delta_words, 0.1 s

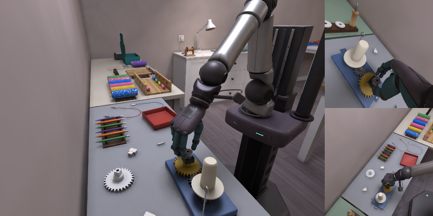R 73 349 432, 1 100 0, -76 1 -66, 32, tips 15 23 124, 23 70 126, 6 70 125, -10 40 66, -21 39 59. Camera 435, -1 43 90, 100 1 0

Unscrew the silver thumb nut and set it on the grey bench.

R up 2 cw 19 open 1t499500500i500501500m500500500r500500500l501500500
